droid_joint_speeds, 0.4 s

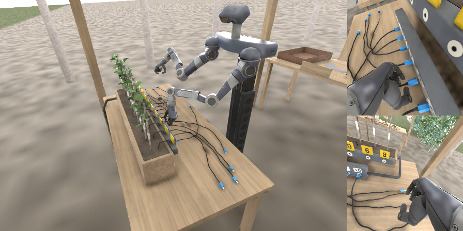R joints 27 56 54 84 -4 -110 -46, 425 -543 218, 11 28 -95, 94 -35 0, 15, tips 17 26 106, 17 68 108, 7 43 74, -10 40 66, -21 39 59. L joints -20 47 -28 49 -4 -96 145, 576 -5 44, 35 -28 -89, 11 -94 33, 11, tips 17 -29 106, 18 -66 107, 6 -43 73, -10 -41 64, -22 -39 59. Torso joints 687. Base. Camera 927 1096 854, -29 -79 -55, -92 38 -5

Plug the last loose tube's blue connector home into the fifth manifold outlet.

[0.00, 0.00, 0.00, 0.00, 0.00, 0.00, 0.00, 0.84, 0.000, 0.000, 0.000, 0.000, 0.000, 0.000, 0.000, 0.000, 0.000, 0.000, 0.000, 0.000, 0.000, 0.000, 0.000, 0.00, 0.00, 0.00, 0.00, 0.00, 0.00, 0.00, 0.97, 0.001, -0.014, -0.002, 0.000, 0.019, 0.000, 0.000, 0.000, 0.000, 0.000, 0.003, 0.003, 0.000, 0.000, 0.000, 0.000, 0.000, 0.000, 0.000]
